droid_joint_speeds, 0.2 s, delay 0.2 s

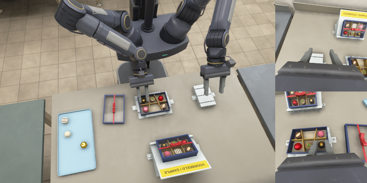R joints 32 36 53 131 59 -53 106, 484 -157 37, 72 -1 -70, -2 -100 0, 25. L joints -27 20 -11 107 125 -26 53, 560 136 147, 67 -3 -74, -4 -100 0, 60. Torso joints 479. Camera 827 -290 851, -43 12 -89, 22 97 3

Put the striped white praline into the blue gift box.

[0.02, -0.23, 0.10, -0.04, 0.30, 0.12, -0.16, 0.77, 0.00, 0.00, 0.00, 0.00, 0.00, 0.00, 0.00, 0.46, 0.001]
